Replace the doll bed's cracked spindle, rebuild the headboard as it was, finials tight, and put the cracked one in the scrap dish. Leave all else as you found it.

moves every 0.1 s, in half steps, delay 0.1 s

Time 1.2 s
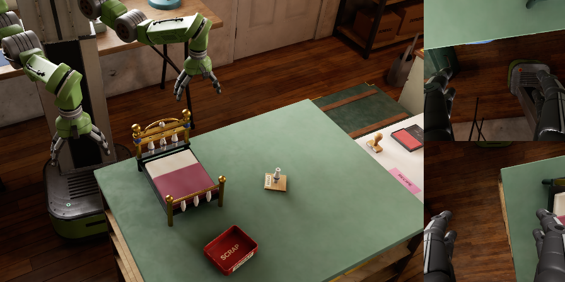C543 R414729482500600500594500533126t518426647i518574647m482574647r482426647e366681541 L495740573500600500406500467126t518574647i518426647m482426647r482574647e435700615

R497498502 L497498502
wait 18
R497494502 L497494500
R497482502e500482497 L497480500e502484499
R497464502e500466497 L498464501e502468499
R497448500e500454497 L497450502e502454499
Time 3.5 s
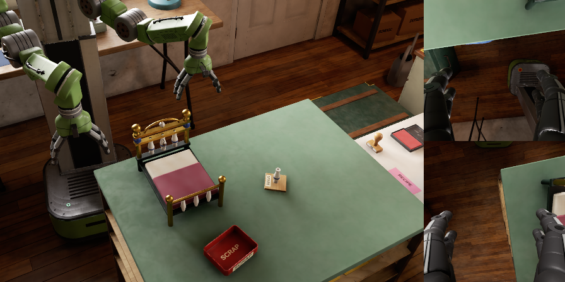C543 R414725482500600500594500533126t518426647i518574647m482574647r482426647e366678541 L496736573500600500406500467126t518574647i518426647m482426647r482574647e435697615

R497448502e502452496 L497448502e502450499
R497448502e500450497 L497446502e502450499
R497450502e502450499 L498450501e502452499
R497450502e500450497 L498450501e502452499
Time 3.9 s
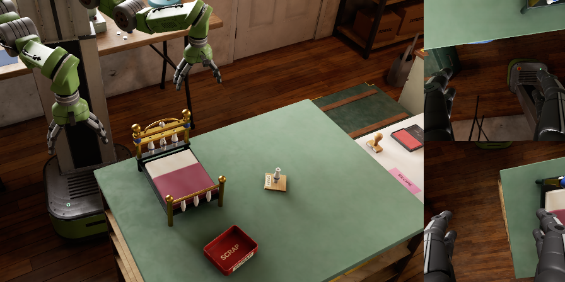C543 R414716482500600500594500533126t518426647i518574647m482574647r482426647e366670541 L496727573500600500406500467126t518574647i518426647m482426647r482574647e435689615

R497450502e500450497 L497450500e502452499
R497458502e500454497 L496456501e502458499
R496470501e500466497 L497470502e499468498
Re500482500 Le499486498
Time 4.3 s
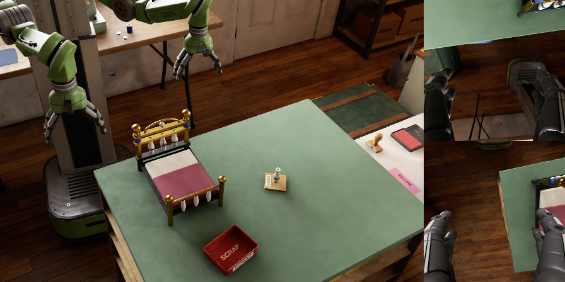C543 R414706482500600500594500533126t518426647i518574647m482574647r482426647e366659541 L496717573500600500406500467126t518574647i518426647m482426647r482574647e435678615

hold
hold
R498498501
hold
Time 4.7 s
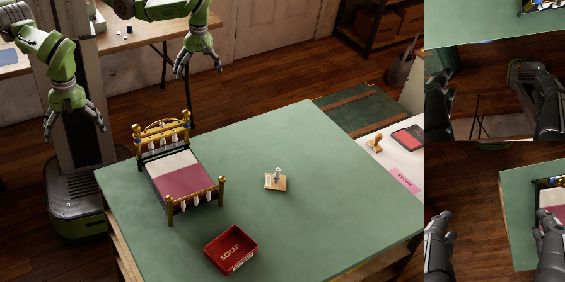C543 R414706481500600500594500533126t518426647i518574647m482574647r482426647e366658541 L496717573500600500406500467126t518574647i518426647m482426647r482574647e435677615

R495498506500504500500t500504500i500496500m500496500r500504500 L492496499500510500500t500496500i500504500m500504500r500496500
R488500514500516500500t500509500i500491500m500491500r500509500 L478498487500540500500t500490500i500510500m500510500r500490500
R480504523500528500500t500512500i500489500m500489500r500511500 L463498475500574500500t500488500i500512500m500512500r500488500
R470508530500542500500t500510500i500489500m500489500r500511500 L452500466500600500500t500490500i500511500m500511500r500489500
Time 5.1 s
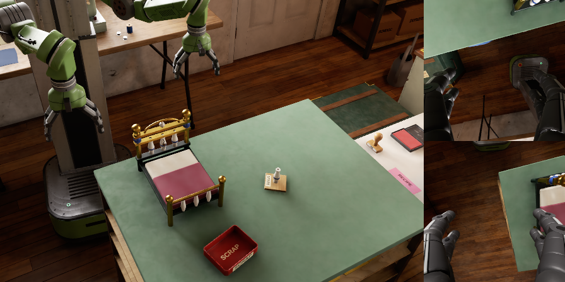C543 R412707484500600500597500523114t518435647i518565647m482565647r482435647e365661543 L492717570500600500400500493113t518564647i518436647m482436647r482564647e433678615

R463512538500552500500t500507500i500489500m500489500r500511500 L445498461499614498500t500493500i500511500m500511500r500489500
R460514543500562500500t500505500i500489500m500489500r500511500 L443498458500618500500t500495500i500511500m500511500r500489500
R457516550500568500500t500505500i500489500m500489500r500511500 L444500459500620500500t500495500i500511500m500511500r500489500
R456516551502572499500t500506499i500489499m500489499r500511499e466532541 L446500458500620500500t500494500i500511499m500511499r500489499e492508489
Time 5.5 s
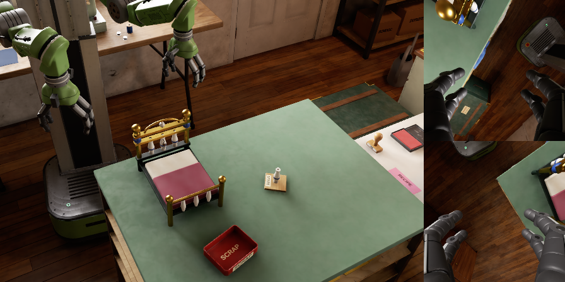C543 R405710492500600500598500481092t518444647i518551647m482551647r482449647e358670550 L481717562501600500427500568091t518556647i518449647m482449647r482551647e430681613

R456516551502572499500t500507500i500489495m500489495r500511495e461516545 L444500459500620500500t500493500i500511494m500511494r500489494e488500491
R456516551500572500500t500508500i500488490m500488490r500512490 L445500461501620502500t500492500i500512489m500512489r500488489e488496491
R454518552501574502500t500509498i500487485m500487485r500513485 L443502465501622502500t500491498i500513485m500513485r500487485e488500491
R456518551503574500500t500509495i500489489m500489489r500511489 L442502466498620501500t500491494i500511489m500511489r500489489e488504494
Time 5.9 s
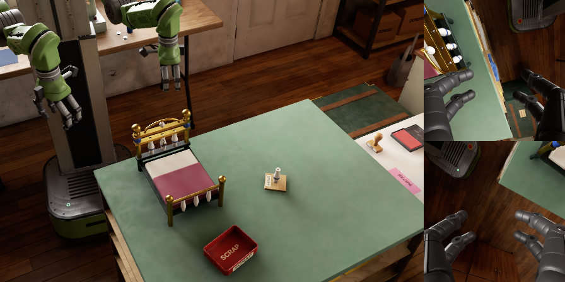C543 R396713502501600499576499435065t518454646i518535637m482535637r482465637e350675560 L471718554501600501504499600064t518546646i518466636m482466636r482534636e427682612

R457514550503572500500t500509492i500491494m500491494r500509494 L441498469498620501500t500491491i500508495m500508495r500492495e486502495
R456516551501572502500t500509488i500498498m500498498r500502498 L439500476500622500500t500491488i500503499m500503499r500497499e486502498
R458516547501568502500t500511489i500497499m500497499r500503499 L440498480500622500500t500489490i500503500m500503500r500497500e486500501
R463514543500562500500t500509493 L438500484500620500500t500490493e485502504
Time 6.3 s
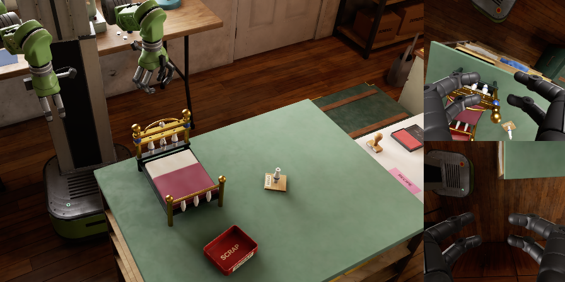C543 R389716511500600499540499409046t518466636i518528631m482528631r482472631e345681567 L460718548501600500571499570046t518534635i518472631m482472631r482527631e425682612

R468512537502554499500t500504500i500497499m500497499r500503499 L436500488500620500500t500498501i500508497m500508497r500492497e485502506
R475508529501542502500t500504501i500486494m500486494r500514494 L435500494500620500500t500506503i500501500m500501500r500499500e484504509
R481506522501528502500t500502499i500500501m500500501r500500501 L435500497501622502500t500499498i500499500m500499500r500501500e484506509
R491502512501514502500i500503502m500503502r500497502 L433502501501620502500t500495497e484506512
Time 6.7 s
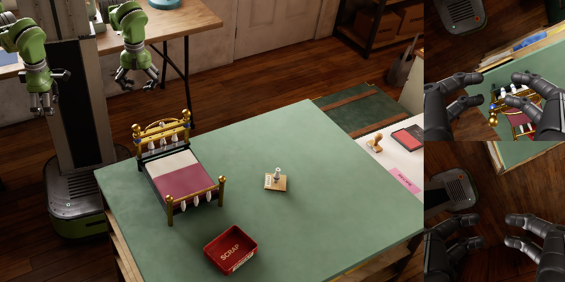C543 R382719518500600499505499400030t518474632i518519628m482519628r482481628e338685575 L446718546501600500598499482040t518532633i518476630m482476630r482524630e421683614

R496502505 L432502503501620502500e485504516
L432500506500620500500e486500518
Re495484506 L432500509500620500500e488502517
Ri500501500m500501500r500499500e495484506 L432500509501622502500e489502516
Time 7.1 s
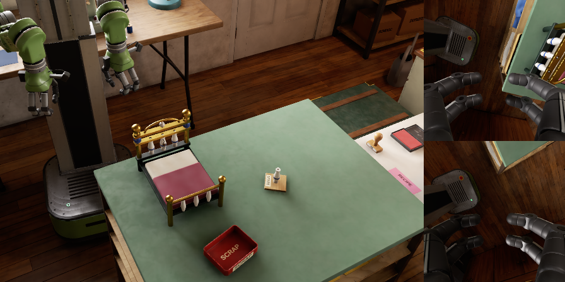C543 R382719519500600500502500400036t518474631i518525631m482525631r482475631e338684575 L432718547501600500551499414035t518526631i518475630m482474630r482525630e418684617

L430500508501622502500e491500512
L430502508501620502500e491500512
L435500507498616501500e493500510
L443500508498600501500e495502506
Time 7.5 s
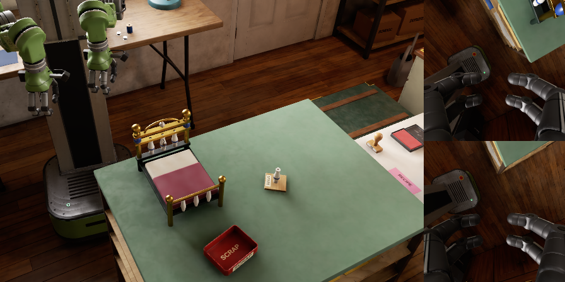C543 R382719519500600500503500400037t518474631i518526631m482526631r482474631e338684575 L419719548501600500479500402035t518526631i518474630m482474630r482525630e416684619

L456500505500578500500e497500502
L475500504501542502500
L491498502501516502500
hold
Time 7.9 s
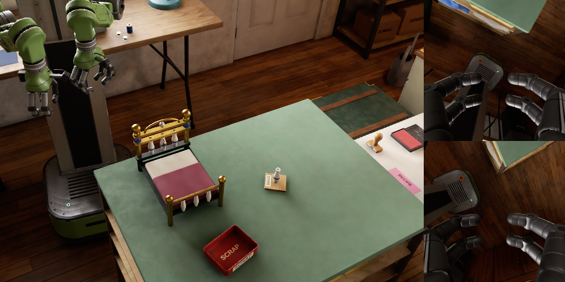C543 R382719519500600500503500400037t518474631i518526631m482526631r482474631e338684575 L412719548500600500437500422035t518526631i518474630m482474630r482525630e415684620

hold
L500500503
hold
R498498504
Re494484509
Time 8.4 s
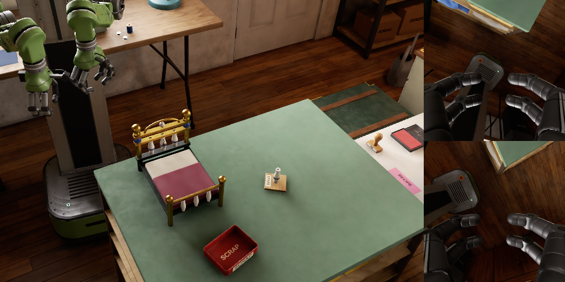C543 R382719519500600500503500400037t518474631i518526631m482526631r482474631e338684575 L412719548500600500437500422035t518526631i518474630m482474630r482525630e415684620

Re493484508
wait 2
B500501500
B502506498
B504514494
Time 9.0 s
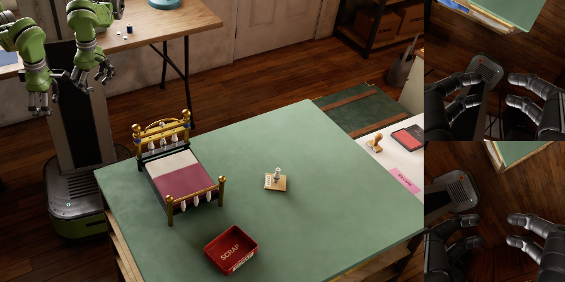C543 R382719519500600500503500400037t518474631i518526631m482526631r482474631e338684576 L412719548500600500437500422035t518526631i518474630m482474630r482525630e416684620

B507523489
B509532485
B512540482
B514548480
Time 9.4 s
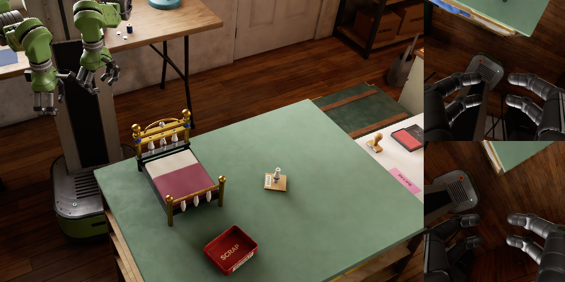C543 R390719519500600500499500400037t518474631i518526631m482526631r482474631e349684577 L421719547500600500434500425035t518526631i518474630m482474630r482525630e428684619

B516554477
B517558474
B519561472
B520564472
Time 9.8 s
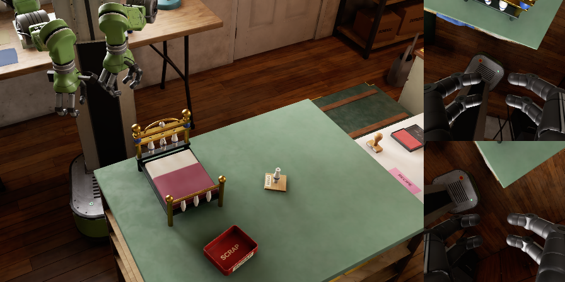C543 R405719518500600500493500400037t518474631i518526631m482526631r482474631e364684579 L438719545500600500430500429035t518526631i518474630m482474630r482525630e445684616

B520566471
B520565471
B519564471
B518561473
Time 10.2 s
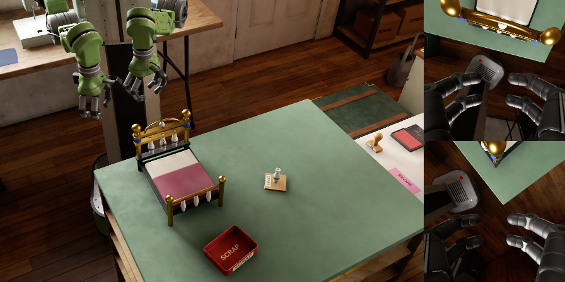C543 R426719515500600500483500401037t518474631i518526631m482526631r482474631e393684579 L461719538500600500423500436035t518526631i518474630m482474630r482525630e478684608

B517557475
B516552477
B514546480
B511538483
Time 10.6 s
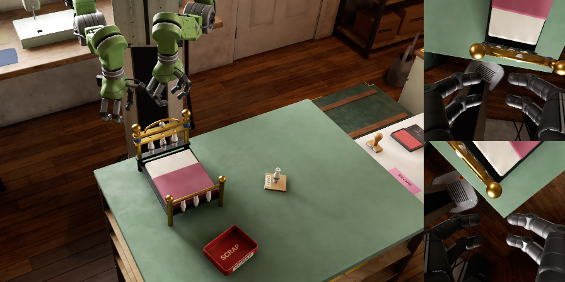C543 R441719512500600500477500403037t518474631i518526631m482526631r482474631e412684578 L478719533500600500419500441035t518526631i518474630m482474630r482525630e499684601

B509531486
B506522490
B504513494
hold
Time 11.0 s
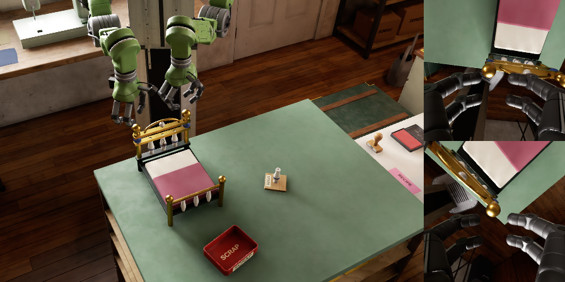C543 R448719510500600500474500403037t518474631i518526631m482526631r482474631e421684578 L485719530500600500418500443035t518526631i518474630m482474630r482525630e508684598

hold
hold
hold
hold
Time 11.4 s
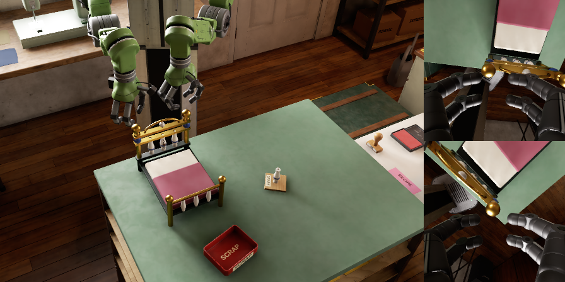C543 R446719511500600500474500404037t518474631i518526631m482526631r482474631e421684577 L484719530500600500418500443035t518526631i518474630m482474630r482525630e508684598

hold
hold
hold
hold
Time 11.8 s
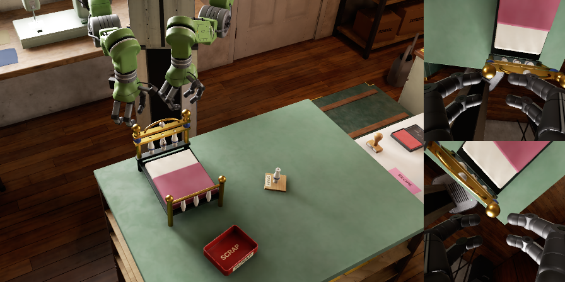C543 R447719510500600500474500404037t518474631i518526631m482526631r482474631e421684577 L485719530500600500418500443035t518526631i518474630m482474630r482525630e508684598

hold
R506512502t500505500i500495500m500495500r500505500 L508512503t500495499i500504500m500504500r500496500
R517528500t500507497i500490496m500490496r500510496e504518498 L518528503t500496499i500505499m500505499r500495499e502510504
R517540500t500502500i500498500m500498500r500502500e504510498 L519540501t500488495i500517493m500517493r500483493e504526508
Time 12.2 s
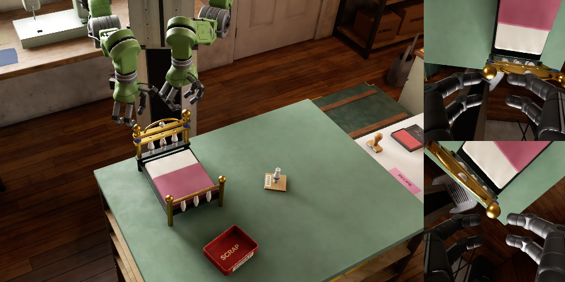C543 R448722510500600500474500404028t518478630i518522630m482522630r482478630e422686577 L486722530500600500418500443029t518523630i518477630m482477630r482523630e509685599

R512544501t500503499i500494498m500494498r500506498 L512544501t500500501i500501500m500501500r500499500
R505542504t500510496i500483492m500483492r500517492 L506544502t500494498i500511496m500511496r500489496
R500536503t500499501i500500501m500500501r500500501 L502536501t500504503i500494504m500494504r500506504
R498522503t500497502i500506503m500506503r500494503 L499522502t500503501
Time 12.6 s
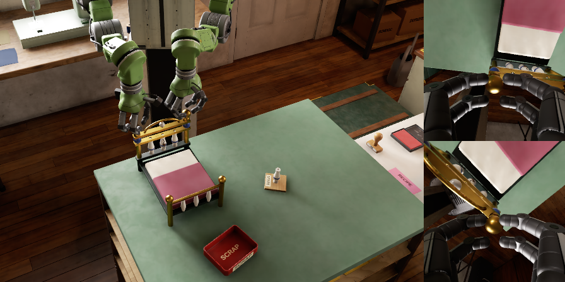C543 R450729510500600500474500403011t518484628i518511626m482511626r482489626e422689578 L488730530500600500418500443015t518517629i518486627m482486627r482514627e509690600

Ri500511505
Rm500505502
hold
hold
hold
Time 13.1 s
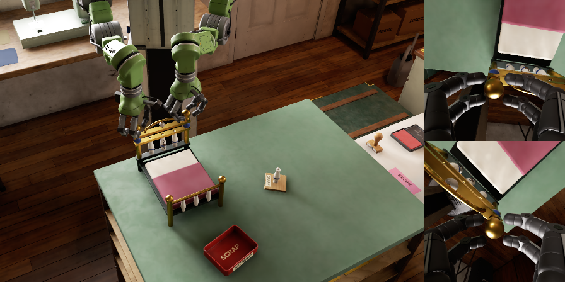C543 R450731510500600500474500404026t518479631i518521631m482521631r482480630e421691578 L488731530500600500418500443026t518521630i518479631m482479631r482520631e509692600

hold
L499498504
hold
hold
hold
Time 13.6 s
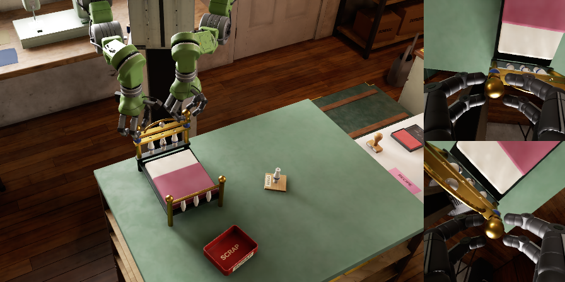C543 R450731510500600500474500404026t518479631i518521631m482521631r482480630e421691578 L488731530500600500418500443026t518521630i518479631m482479631r482520631e509692600

R500502503t500506500i500495500m500495500r500505500 L499500502t500493500i500505500m500505500r500495500
L499502502
Rt500505500i500495500m500495500r500505500 Li500505500m500505500r500495500
R500500500t500503500i500495500m500495500r500505500 Lt500497500i500505500m500505500r500495500
Ri500495500m500495500r500505500 L502500501i500505500m500505500r500495500
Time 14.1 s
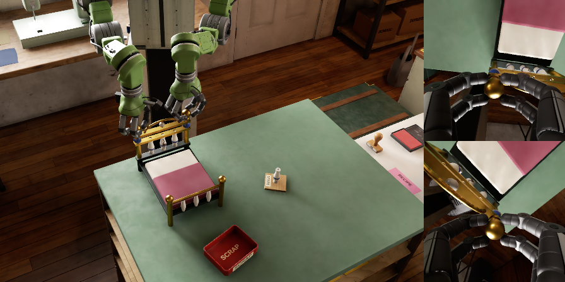C543 R450732510500600500474500403014t518485631i518516631m482515631r482485630e421691578 L487732530500600500418500443013t518514630i518485631m482485631r482515631e509693600

Rt500502500i500495500m500495500r500505500 Lt500498500i500505500m500505500r500495500
Rt500503500i500495500m500495500r500505500 Lt500497500i500505500m500505500r500495500
R500498503500492500500t500504500i500498500m500495500r500505500 L499498502498492499500t500496500i500503500m500505500r500495500
R500498503500450500500t500504500i500500499m500495500r500505500e500504500 L499498502498450499500t500496500i500500499m500501500r500500499
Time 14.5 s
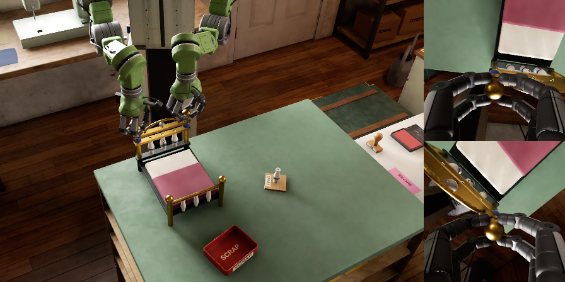C543 R450732510500600500475500403007t518488631i518511631m482510631r482490631e421691578 L488732530500600500419500442006t518511631i518489631m482490631r482510631e509693600

R500498503498404499500t500499499m500500499r500505499 L500498503499404502500t500499498i500505497m500504497r500496497
R499498502498378499500t500503498i500493497m500494497r500505497 L500500503499378502500t500497497i500510494m500509494r500492495
R499498502500374500500t500507496i500487494m500489493r500511493 L500498503500374500500t500492495i500515492m500515491r500485492
R500498503500372500500t500510494i500483491m500485490r500514490 L499496502500374500500t500491495i500514492m500515491r500486492
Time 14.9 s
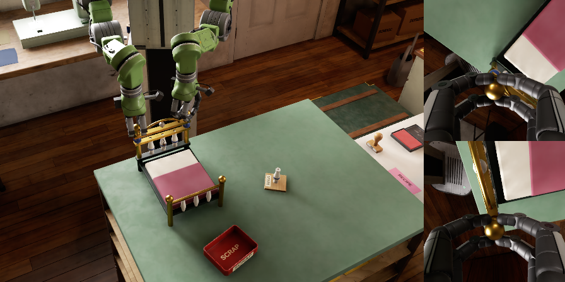C543 R450732510500600500549500413004t518491630i518510630m482507630r482493630e421690579 L488732530500600500481500402000t518509629i518493629m482493629r482507629e510688602

R500498503500372500500m500486491 L499496502500372500500m500513492
R499496504500372500500t500508495m500486491 L499496502499372502500t500493496i500513492m500513492r500486492e500488503
R499496504499372502500i500486492r500513492 L500496503497372500500e500502500
R499496504498372499500e499484504 L500496503498372499500t500493496m500514492e500504497
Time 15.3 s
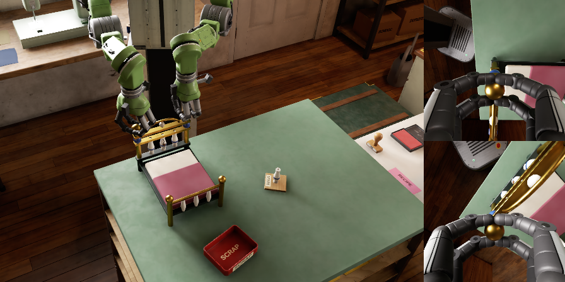C543 R450732510500600500599500484000t519493629i518508630m482506630r482494629e421685580 L488732530500600500565500424000t519507629i518494630m482494629r482506629e510685603

R498496503498374499500r500514492e499498502 L500496503500374500500i500514492e500498497
R498496503500374500500e500506500 L500496503500372500500e500498497
R498496503499374502500e502506497 L500496503500372500500e500500497
R498496503500372500500 L500496503500372500500e500502497
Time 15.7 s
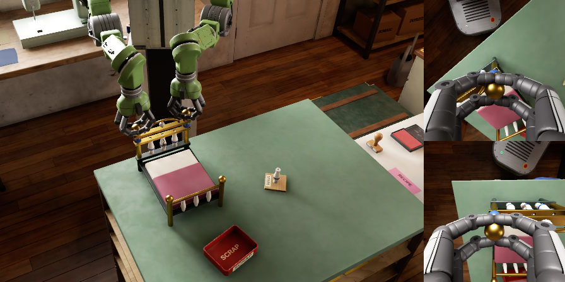C543 R450732510500600500581500559000t519493629i518507630m482506630r482494630e421685580 L488732530500600500600499493000t519507629i518494630m482494630r482506630e510685602

R498496503500372500500e500490500 L500496503499374502500e500498500
R498496503498372499500e500498500 L500496503499374502500e500498500
R498496503498372499500e499508502 L499496504499372502500e500500500
R499496502498374499500e501506498 L499496504500372500500e500502497
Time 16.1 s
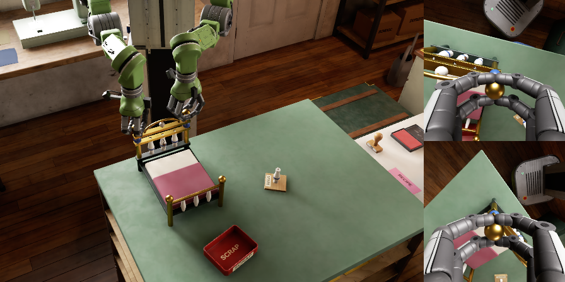C543 R450732510500600500493500600000t519493629i518507630m482506630r482494630e421684580 L488732530500600500560500580000t519507629i518494630m482494630r482506630e510685602

R499496502500374500500e501504498 L499498504500372500500e498498499
R499496502498372499500e501504496 L499496504500372500500e500498500
R499496502498372499500 L499496504499374502500e500500500
R499496502498372499500e499490502 L499496504500374500500e500502500
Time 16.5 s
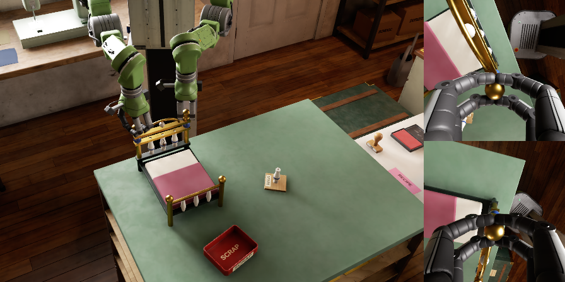C543 R450732510501600500425500566000t519493629i518507630m482506630r482494630e421685580 L488732530500600500485500599000t519507629i518494630m482494630r482506630e510685602

R499496502499372502500e500496500 L499496504500372500500e500498500
R499496502499374502500e502504497 L499496504500372500500e500500500
R499496502500382500500 L498496503499380502500
R499496502501422498500 L498496503499422502500e500498500
